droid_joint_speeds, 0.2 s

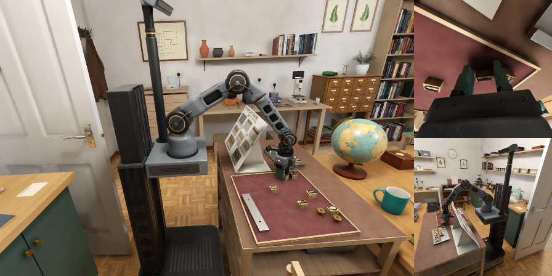R joints 10 51 93 -1 36 -139, 546 -90 35, 0 -1 -100, 77 63 0, 40. Torso joints 578. Base. Camera 153 -907 574, 3 93 -38, 100 -5 -3

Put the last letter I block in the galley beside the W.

[0.00, 0.00, 0.00, 0.00, 0.00, 0.00, 0.71, 0.000, 0.000, 0.000, 0.00]
